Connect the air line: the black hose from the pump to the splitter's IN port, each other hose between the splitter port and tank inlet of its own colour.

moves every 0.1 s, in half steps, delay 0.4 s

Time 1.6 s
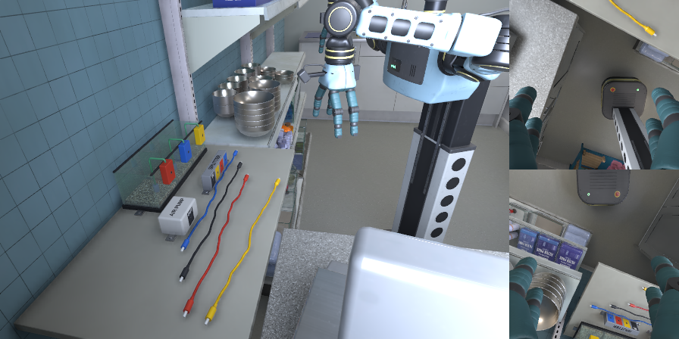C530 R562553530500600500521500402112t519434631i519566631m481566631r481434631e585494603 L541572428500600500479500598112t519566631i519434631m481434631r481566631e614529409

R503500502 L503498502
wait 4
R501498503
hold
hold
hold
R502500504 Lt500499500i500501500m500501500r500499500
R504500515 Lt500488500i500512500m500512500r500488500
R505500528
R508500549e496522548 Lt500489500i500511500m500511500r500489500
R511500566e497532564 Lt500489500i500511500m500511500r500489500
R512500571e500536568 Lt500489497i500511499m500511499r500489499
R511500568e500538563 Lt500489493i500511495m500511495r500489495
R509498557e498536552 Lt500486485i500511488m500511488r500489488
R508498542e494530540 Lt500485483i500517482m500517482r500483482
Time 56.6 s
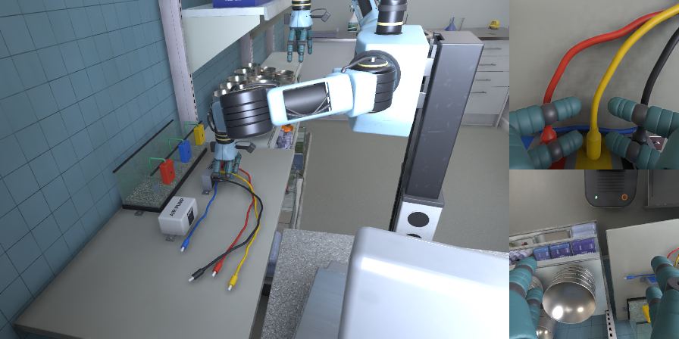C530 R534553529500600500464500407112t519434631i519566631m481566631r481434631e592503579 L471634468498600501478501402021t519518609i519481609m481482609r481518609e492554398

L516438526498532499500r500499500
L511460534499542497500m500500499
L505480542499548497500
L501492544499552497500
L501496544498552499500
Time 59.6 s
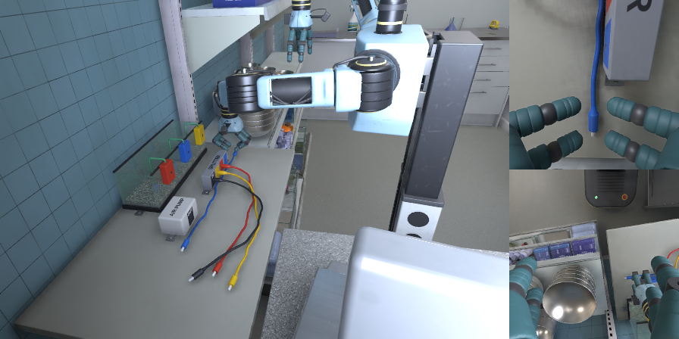C530 R534553529500600500464500407112t519434631i519566631m481566631r481434631e592503579 L472631506500600497402500520020t519518609i519481609m481482609r481518609e491556436

L501528498
L501540498500502500500
L501544498
L501540498
L501532498
L501520498
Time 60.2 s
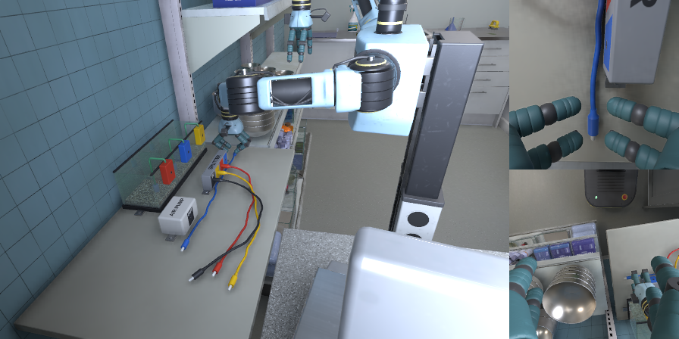C530 R534553529500600500464500407112t519434631i519566631m481566631r481434631e592503579 L472633507499600497402500520020t519518609i519481609m481482609r481518609e491558437

hold
Lt500497502i500505500m500505500r500495500
hold
Li500505500r500495500
Lt500498503i500505500m500504501r500495501
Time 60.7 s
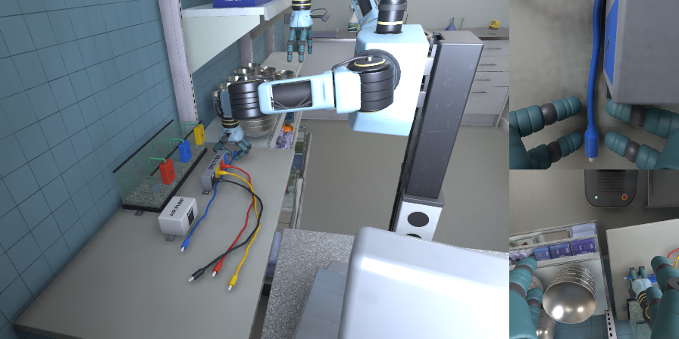C530 R534553529500600500464500407112t519434631i519566631m481566631r481434631e591503579 L472639507499600497402500521019t519517607i519481609m481482609r481518609e492561438

Lt500498503i500505500m500499501r500501501
L505510496t500498502i500505500
Lt500497502i500505500
Lt500497502i500505500
L502508497t500497502i500505500
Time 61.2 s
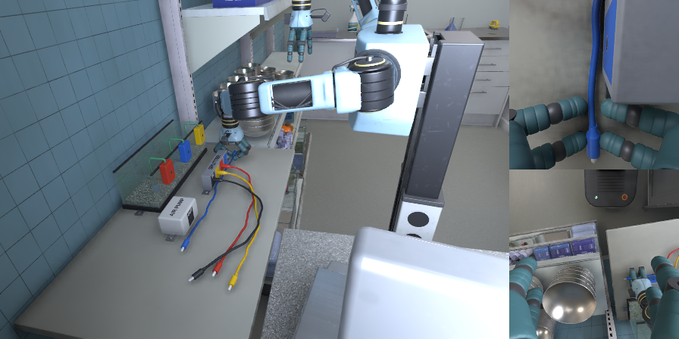C530 R534553529500600500464500407112t519434631i519566631m481566631r481434631e591503579 L472639507499600497402500521008t518512607i519488609m481487609r481512609e492561438

Lt500496501i500501500
Lt500496497i500509493m500508495r500492495
Lt500491492i500516486m500517488r500483488
Lt500487487i500522478m500521481r500479481
Li500521479m500520482r500480482
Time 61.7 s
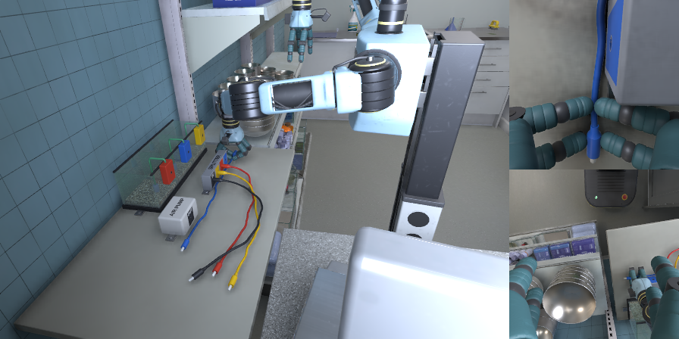C530 R534553529500600500464500407112t519434631i519566631m481566631r481434631e591503579 L472639507499600497402500521000t518508609i519492610m481486608r481514608e492561438

Lt500488489m500519483r500481483
Li500520480
hold
hold
L502490497
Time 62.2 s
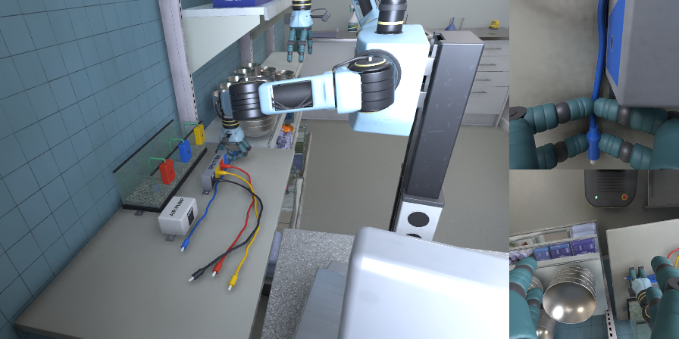C530 R534553529500600500464500407112t519434631i519566631m481566631r481434631e591503579 L472639507499600497402500521000t519506607i519493608m481489607r481511607e492561438

L502472497
L502440494500496500500e492464487
L504412491500492500500
L512410479500478500500
L519426469500466500500
L522454461498456499500
L524476458498452499500
L525490457498450499500
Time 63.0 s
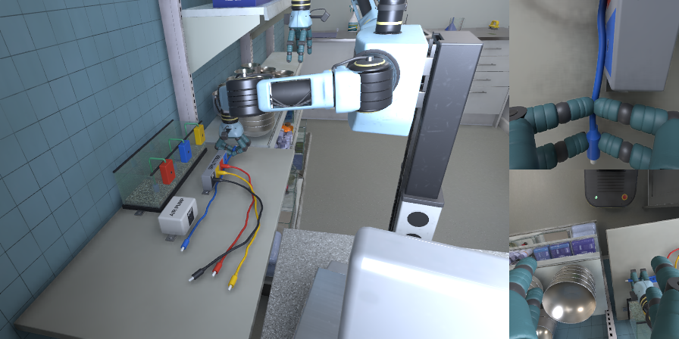C530 R534553529500600500464500407112t519434631i519566631m481566631r481434631e592503579 L472631506499600497402500518000t519507607i519493608m481489607r481511607e491555435

L525496457500450500500
L523498455500448500500e496492461
L522498457501448498500e496490463
L522500461499450497500
L519500465499450497500
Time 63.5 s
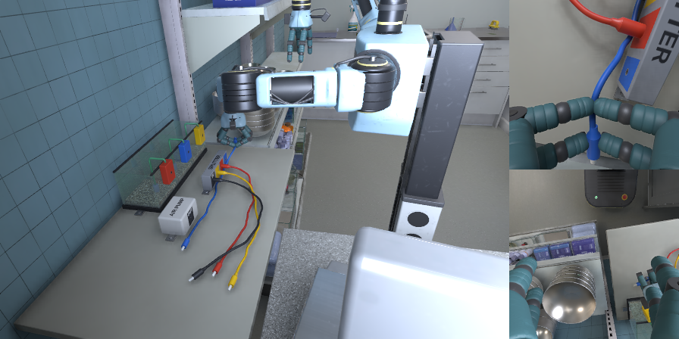C530 R534553529500600500464500407112t519434631i519566631m481566631r481434631e592503579 L476623499500600497401500489000t519507607i519493609m481489607r481511607e489552426

L516498472498450499500
L513498477498450499500
L511498484498450499500
L509500487500450500500
L507500490500450500500
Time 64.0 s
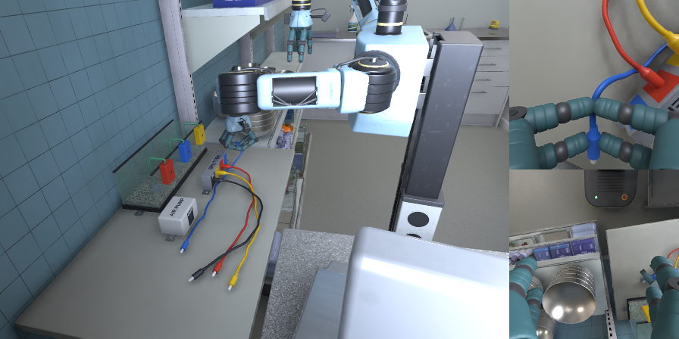C530 R534553529500600500464500407112t519434631i519566631m481566631r481434631e592503579 L480623492501600498410500456000t519507607i519493609m481489607r481511607e489550418

L506500492500450500500
L504498491500448500500
L504498491500448500500
L506498492500448500500e500496493
L505500493500450500500i500520479e499494497
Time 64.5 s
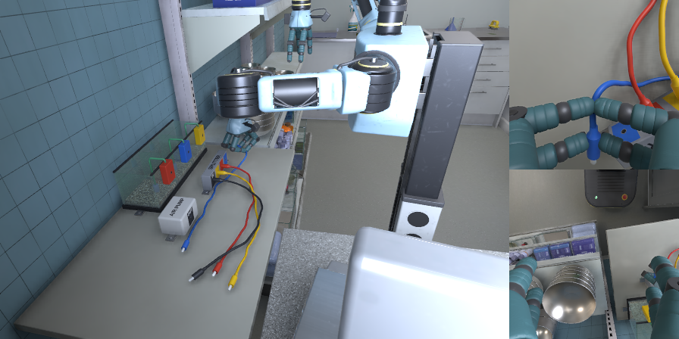C530 R534553529500600500464500407112t519434631i519566631m481566631r481434631e592503579 L482623489502600498430500429000t519507607i519493609m481489607r481511607e489551416

L505506493500452500500
L502516494500456500500
L498534496500464500500
L494550498500474500500
L493554500
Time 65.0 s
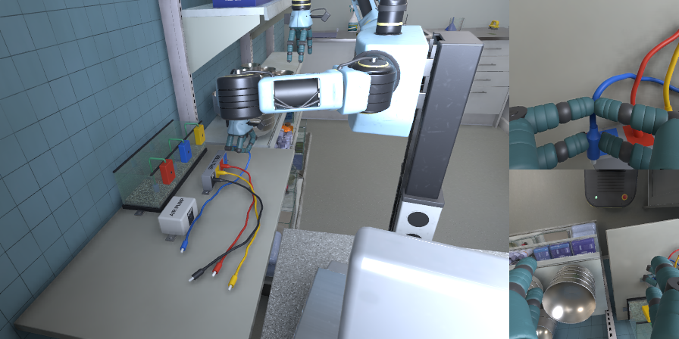C530 R534553529500600500464500407112t519434631i519566631m481566631r481434631e592503579 L482623488503600499459500409000t519507607i519493609m481489607r481511607e489550414

L493546500
L497530498
hold
L501506498
hold
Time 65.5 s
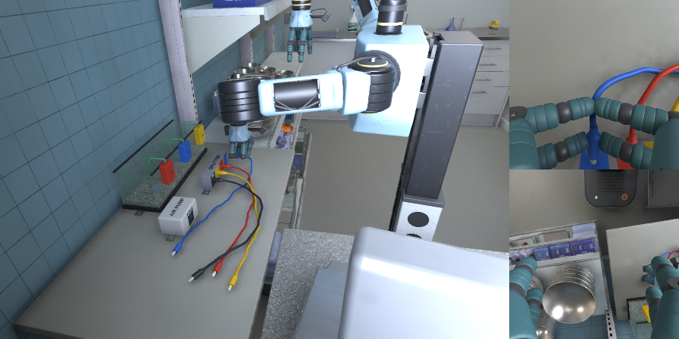C530 R534553529500600500464500407112t519434631i519566631m481566631r481434631e592503579 L481631488503600499478500403000t519507607i519493609m481489607r481511607e489554415

hold
hold
L500500500501498503500
L496500502501498506500
L493500503
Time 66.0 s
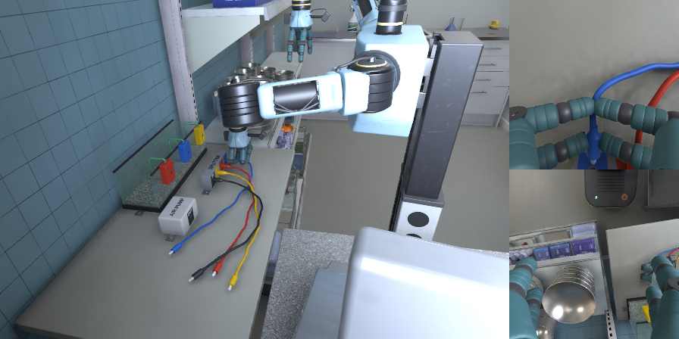C530 R534553529500600500464500407112t519434631i519566631m481566631r481434631e592503579 L481634488503600499478500402000t519507607i519493609m481489607r481511607e489555415

L491498503
L489498502
L486498503
L484500501
L482500502
L483500503
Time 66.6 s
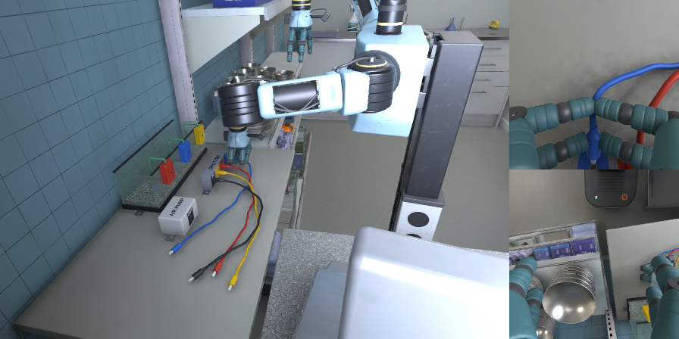C530 R534553529500600500464500407112t519434631i519566631m481566631r481434631e592503579 L480634488501600500479500402000t519507607i519493609m481489607r481511607e489555416

L483498503
L481498504
L478498504
L475498505
L473498504
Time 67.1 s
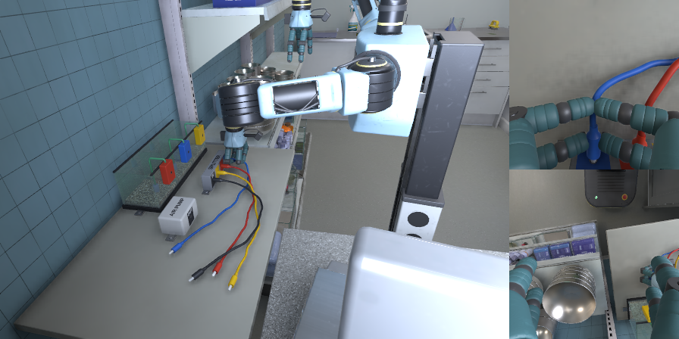C530 R534553529500600500464500407112t519434631i519566631m481566631r481434631e591503579 L477634489501600500479500402000t519507607i519493609m481489607r481511607e489556417

hold
L482500502
hold
hold
hold
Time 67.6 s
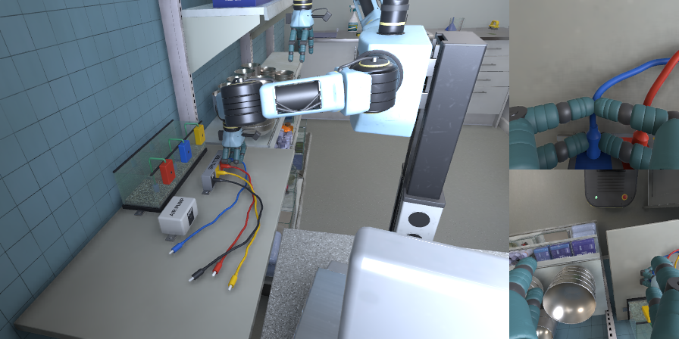C530 R534553529500600500464500407112t519434631i519566631m481566631r481434631e591503579 L475634489501600500479500402000t519507607i519493609m481489607r481511607e489556418

L489500502
L494500501
L500500500
L504500498
L506500499
Le500494500
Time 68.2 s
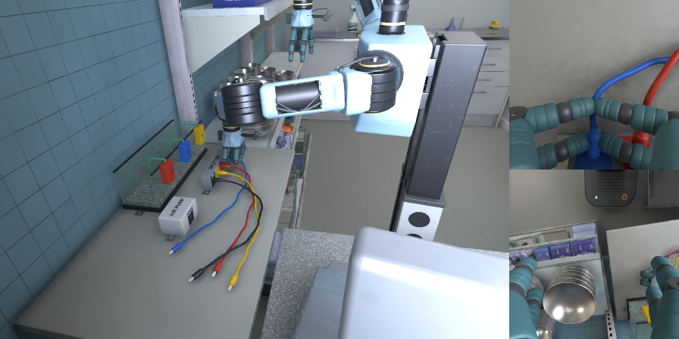C530 R535553529500600500464500407112t519434631i519566631m481566631r481434631e591503579 L475634489500600500478500402000t519507607i519493609m481489607r481511607e489556418

hold
hold
hold
hold
L501498498t500489490i500518482m500518485r500483485
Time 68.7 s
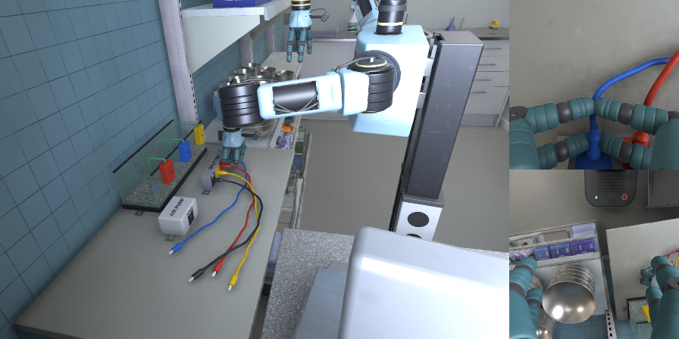C530 R533553529500600500464500407112t519434631i519566631m481566631r481434631e591503579 L475634489500600500479500402000t519507607i519493609m481489607r481511607e489555417

Lt500498496i500508491m500509493r500491493
Lt500508501i500494499m500498500r500503500
Lt500511502i500489501m500494502r500507502
Lt500511503i500487502m500493502r500507502
Lt500506502m500494502r500506502
Lt500502500i500496500m500497500r500503500
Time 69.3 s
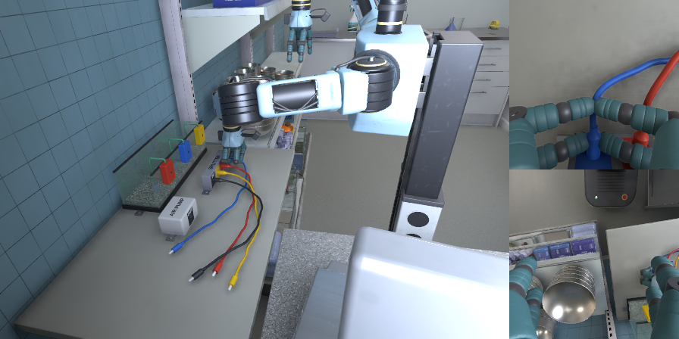C530 R534553529500600500464500407112t519434631i519566631m481566631r481434631e592503579 L475634489501600500479500402000t519508607i519493608m481488607r481511607e489555417

Lr500501500
L501498498i500501500m500501500
L507486497
L513470492500498500500r500500501
L515456474500490500500
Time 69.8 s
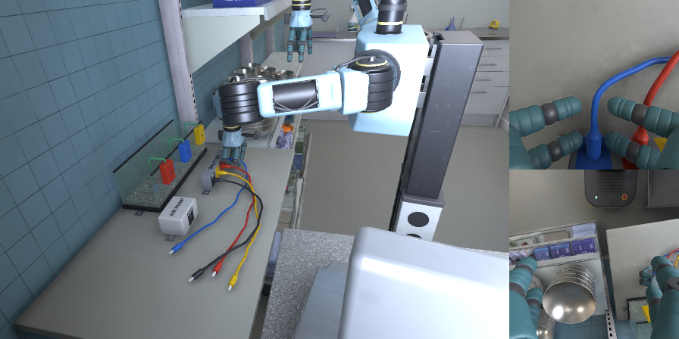C530 R534553529500600500464500407112t519434631i519566631m481566631r481434631e592503579 L475634489501600500479500402021t519518609i519481609m481481609r481518609e489555417

L515450454500478500500
L508460432502466501500
L501476418500458500500
L495490409500452500500e516486416
L492498405498450499500
L490500406498450499500
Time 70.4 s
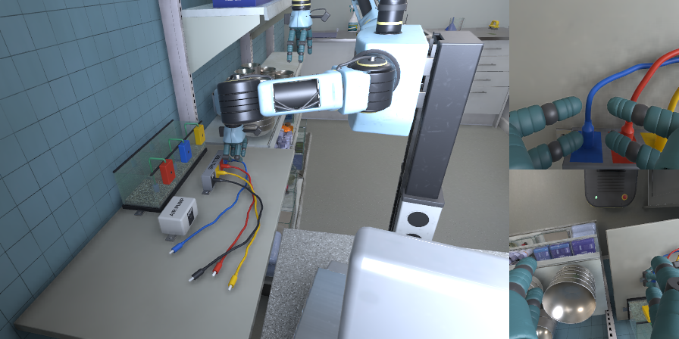C530 R534553529500600500464500407112t519434631i519566631m481566631r481434631e592503579 L477628485500600500485500401020t519518609i519482609m481482609r481518609e489552410

L490500406498450499500
L490500406500450500500
L491500407500450500500
L491500407500450500500
L490500406498448499500
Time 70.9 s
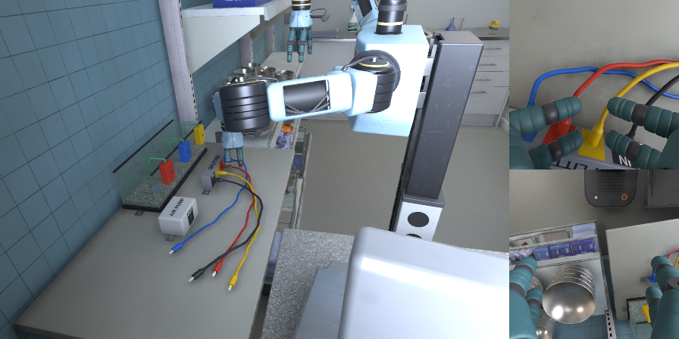C530 R534553529500600500464500407112t519434631i519566631m481566631r481434631e591503579 L476626467500600500517500401020t519518609i519482609m481482609r481518610e493550394

L490500406498448499500
L490500406498450499500
L491502411500452500500
L492502417499456502500
L494506428499460502500
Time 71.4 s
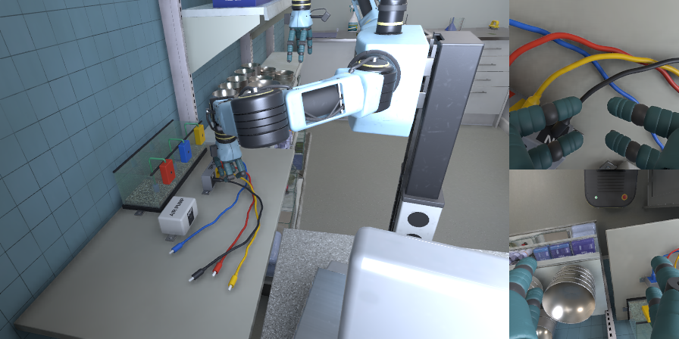C530 R534553529500600500464500407112t519434631i519566631m481566631r481434631e591503579 L473626449500600501549501413020t519518609i519482609m481482609r481518610e502551379

L496510439497466501500
L496516456498476499500
L499522473498486499500
L500518486500492500500
hold
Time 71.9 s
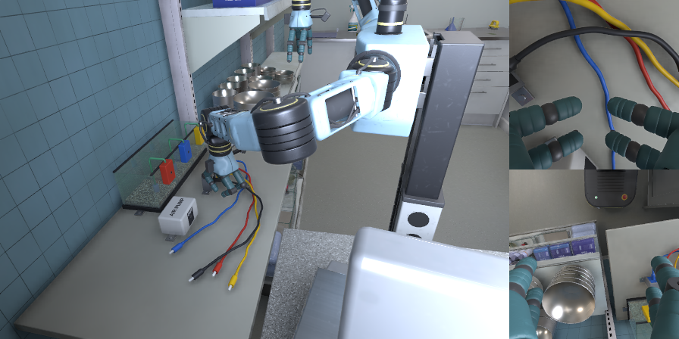C530 R534553529500600500464500407112t519434631i519566631m481566631r481434631e591503579 L471627433500600501573501432020t519518609i519482609m481482609r481518610e511552369

hold
hold
hold
hold
hold
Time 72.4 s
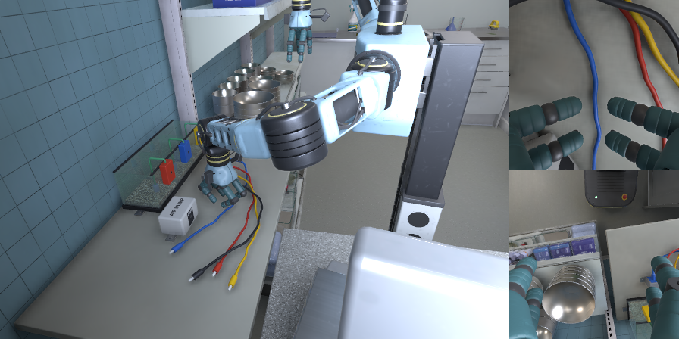C530 R533553529500600500464500407112t519434631i519566631m481566631r481434631e591503579 L471630428500600500579500439020t519518609i519482609m481482609r481518610e512552367

L502498504
hold
hold
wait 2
L506512499
L507526497
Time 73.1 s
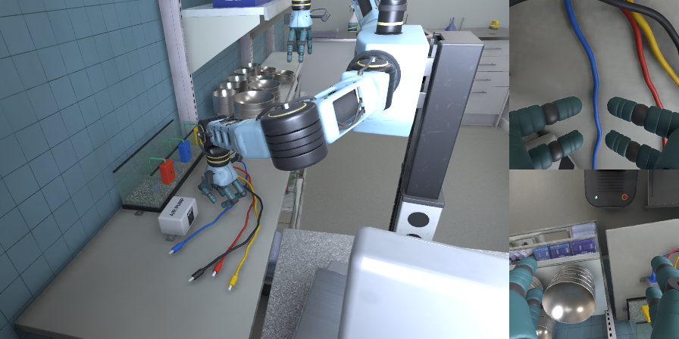C530 R534553529500600500464500407112t519434631i519566631m481566631r481434631e591503579 L471630428500600500579500439020t519518609i519482609m481482609r481518610e512552368

L508538498e491500506
L508544498
L507540500
L506534499500498500500
L505522496500494500500
L502510494500490500500
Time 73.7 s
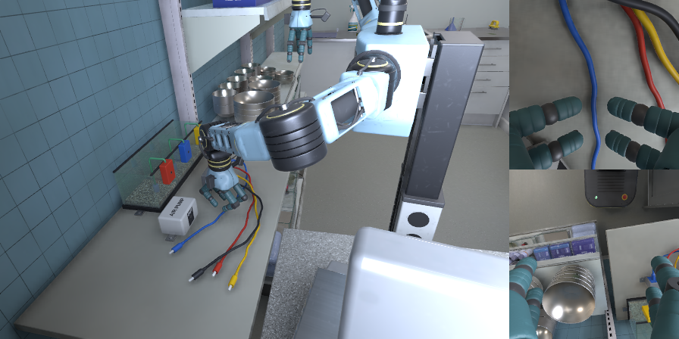C530 R534553529500600500464500407112t519434631i519566631m481566631r481434631e591503579 L471635428500600500579500439020t519518609i519482609m481482609r481518610e511553368

L501504488500484500500
L499502484500480500500
L498502482500478500500r500501500
L498502482500478500500m500499500
L498502482500478500500
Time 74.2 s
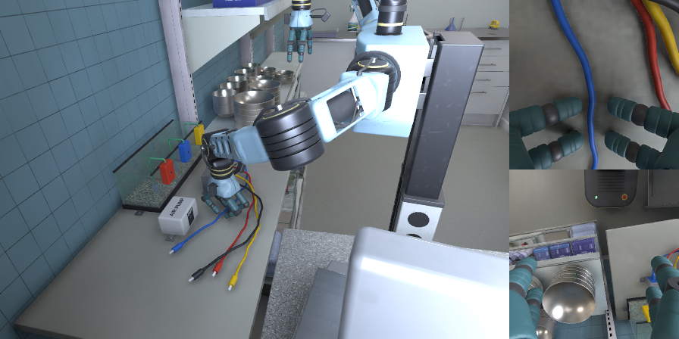C530 R534553529500600500464500407112t519434631i519566631m481566631r481434631e591503579 L472639427500600500582500443020t519518609i519482609m481482609r481517609e511553369

L499502480500476500500t500500501m500499501
L498502474500476500500r500501501
L495502468500476500500t500500501i500499501
L492502458500478500500
L490502447500478500500
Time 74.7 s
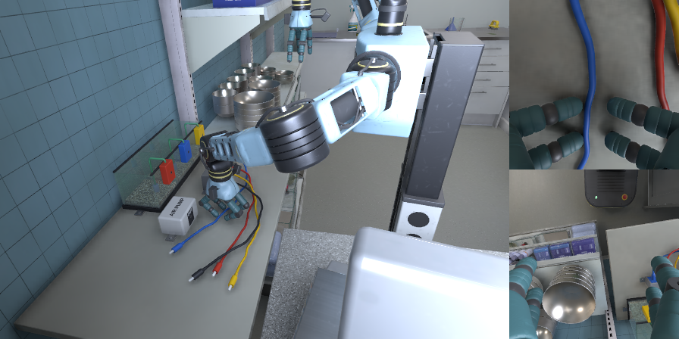C530 R534553529500600500464500407112t519434631i519566631m481566631r481434631e591504579 L471639424500600500589500455019t518518609i519482609m481482609r481518608e512553367

L488502440500480500500
L486502435500482500500
L485502434500484500500
L485502434500486500500m500499501r500501501
L485502434
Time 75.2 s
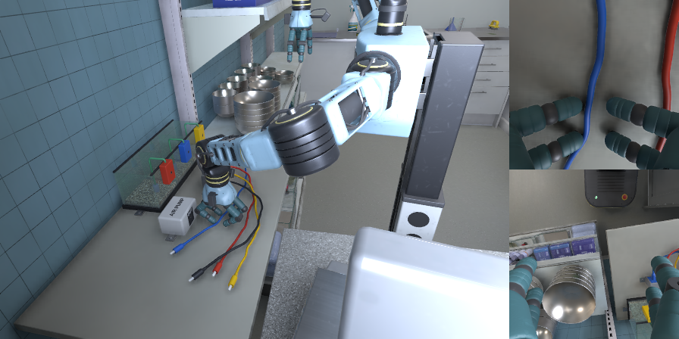C530 R534553529500600500464500407112t519434631i519566631m481566631r481434631e591504579 L469639417500600501595500469019t519518609i519482609m481482609r481518609e516554364

L484502435497492501500i500499500
L482502434
L484504435
L483504437500498500500
L485504441
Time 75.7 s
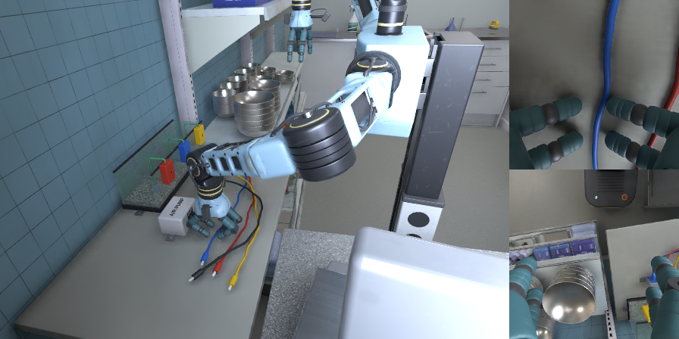C530 R534553529500600500464500407112t519434631i519566631m481566631r481434631e591504579 L466639404500600501597500477019t519518609i519482609m481482609r481518609e521553361

L487502452t500501500
L492502463
L495502475
hold
hold
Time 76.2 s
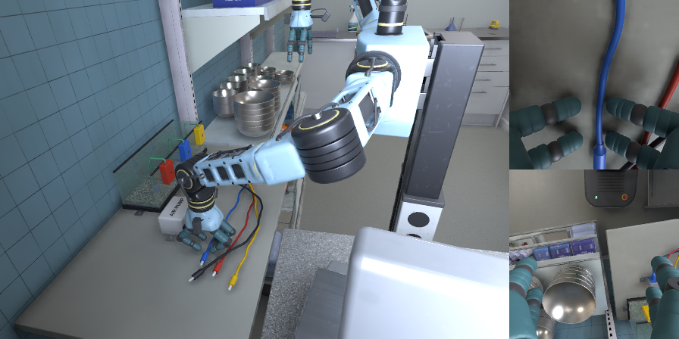C530 R534553529500600500464500407112t519434631i519566631m481566631r481434631e591504579 L463639393500600500598500479020t519518609i519482609m481482609r481518609e524553359

Li500501500
hold
hold
L504502498503502499500t500500501
L505504496506504499500
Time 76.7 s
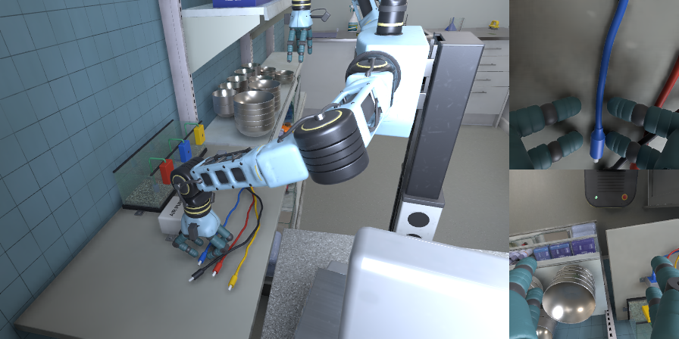C530 R534553529500600500464500407112t519434631i519566631m481566631r481434631e591504579 L462639390500600500598500479020t518518609i519482609m481482609r481518609e525553359

L506506495506506499500r500500502
L508510496
L506510495503504499500m500499502
L505510496t500495500i500505500m500504501r500495501
hold
Lt500495500i500505500m500505501r500496501
Lt500495500i500505500m500504501r500496501
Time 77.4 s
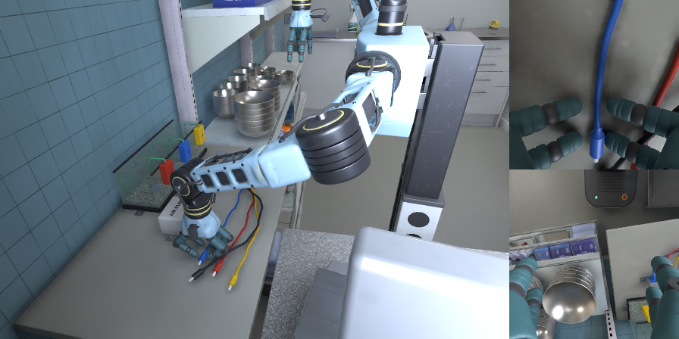C530 R534553529500600500464500407112t519434631i519566631m481566631r481434631e591503579 L462639390500600502597500476019t519518609i519482609m481482609r481517609e525553358

Lt500495500i500505500m500499501r500501501
Lt500495500i500505500
Lt500495500i500505500
hold
Lt500498498i500505497m500504498r500496498
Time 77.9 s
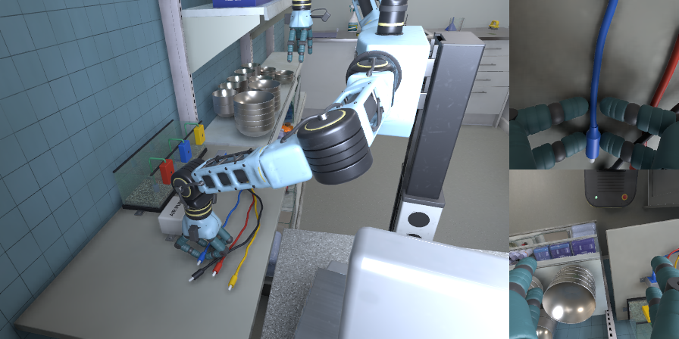C530 R534553529500600500464500407112t519434631i519566631m481566631r481434631e591504579 L463639390500600502597501476005t519511609i519489609m481486608r481512608e525553358

Lt500492493i500513489m500513491r500487491
Lt500488488i500519481m500520484r500481484
Lt500486488i500520480m500520483r500480483
Li500520481
Lt500487489
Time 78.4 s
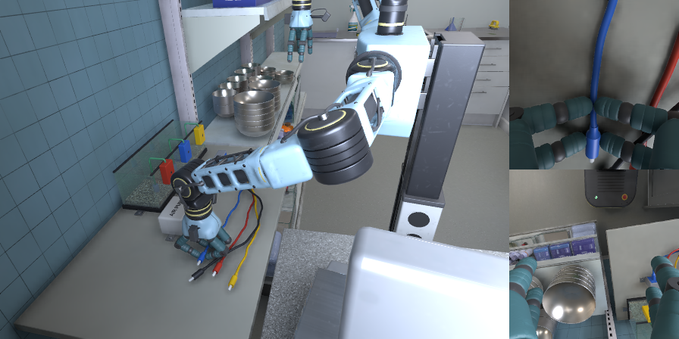C530 R534553529500600500464500407112t519434631i519566631m481566631r481434631e591504579 L463639390500600503597500476000t518507609i519491609m481486607r481512607e525553358

Lm500519484
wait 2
L504490498
L503470499
L502438511501506498500
L502412526500514500500
L501408552500528500500
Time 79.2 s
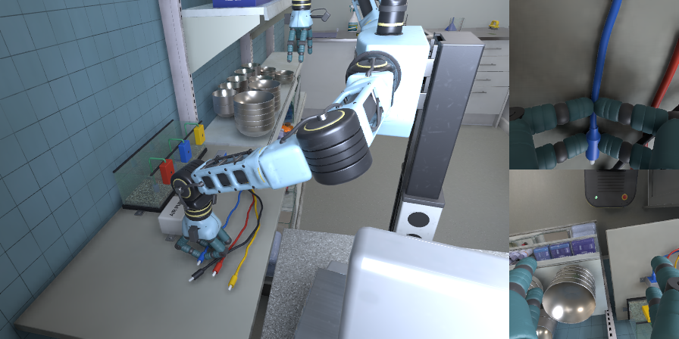C530 R534553529500600500464500407112t519434631i519566631m481566631r481434631e591504579 L463640390500600503597500476000t519507607i519492608m481488606r481510606e526553358

L501420573500538500500
L498438588500548500500
L498450595500552500500
L499456597500552500500m500519483e448490530
L499460597500552500500e446486533
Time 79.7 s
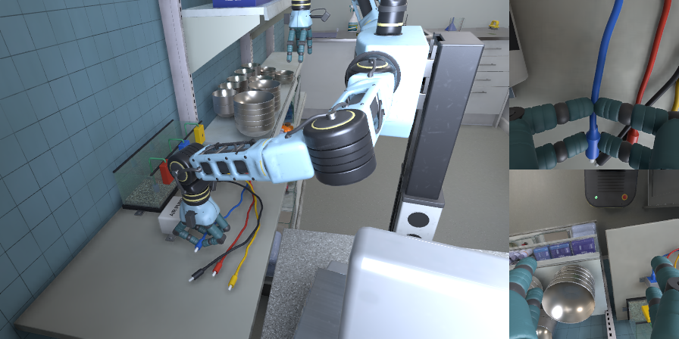C530 R534553529500600500464500407112t519434631i519566631m481566631r481434631e591504579 L463627394501600503595500467000t519507608i519492608m481488607r481510607e527552358

L501460598500552500500e442486538
Re499500502 L499464597500552500500e443484544
L498468598501552498500
L498474598501552498500
L499482597500554500500
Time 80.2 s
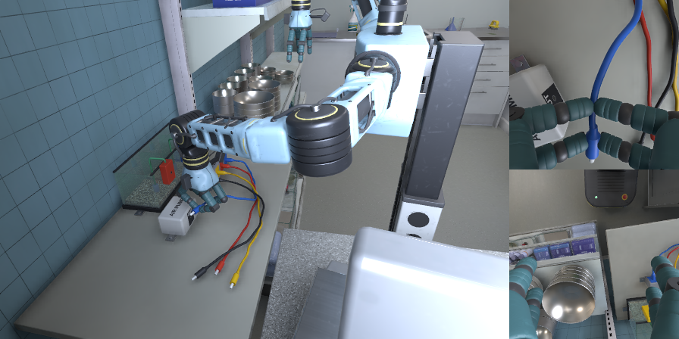C530 R533553529500600500464500407112t519434631i519566631m481566631r481434631e591503579 L462618412502600502578500437000t519507608i519492608m481488607r481510607e518550363

L501490598502554501500
L501494598502552501500
L501496598502552501500
L501498598502552501500e450490573
L501498598502552501500e452490576
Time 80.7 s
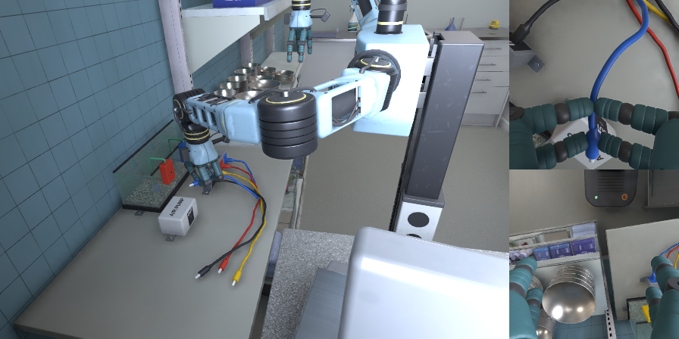C530 R533553529500600500464500407112t519434631i519566631m481566631r481434631e591503579 L461613431503600501551499414000t519507608i519492608m481488607r481510607e506548373

L499498597500552500500
L500498595500552500500
L500500592500550500500
L496502587502548501500
L488510577502542501500
